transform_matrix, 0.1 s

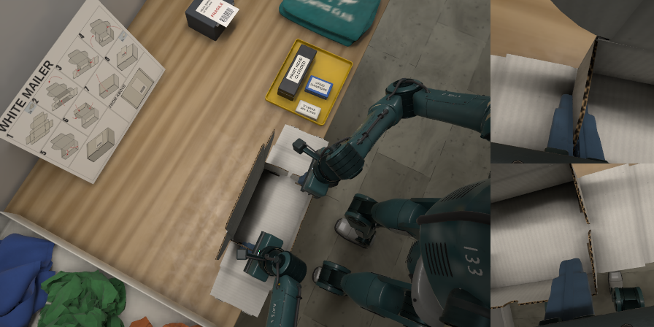R 378 -31 915, 24 11 -96, 6 -99 -10, 0. L 438 188 818, 53 0 -85, 1 -100 1, 2. Base. Camera 424 206 1824, 12 -22 -97, -89 -45 -1
right matrix: 0.969 0.056 0.240 0.378 0.030 -0.994 0.109 -0.031 0.245 -0.099 -0.965 0.915; gripper: 0.000
left matrix: 0.849 0.013 0.528 0.438 0.015 -1.000 0.001 0.188 0.528 0.007 -0.849 0.818; gripper: 0.002
base: 0.000 0.000 0.000

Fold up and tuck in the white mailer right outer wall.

right matrix: 0.970 0.055 0.236 0.373 0.028 -0.993 0.117 -0.054 0.241 -0.107 -0.965 0.913; gripper: 0.040
left matrix: 0.849 0.021 0.528 0.438 0.022 -1.000 0.005 0.190 0.528 0.007 -0.849 0.811; gripper: 0.001
